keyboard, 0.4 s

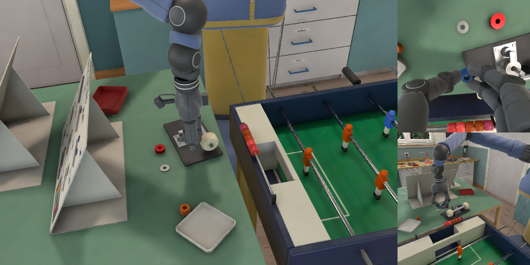R -62 724 840, 1 100 2, -4 -2 100, 8, tips 0 -14 175, 15 15 177, -15 17 178. Base. Camera 1576, -4 64 77, 100 6 0

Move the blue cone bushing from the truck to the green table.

> d4 f31 s46 e15 x8
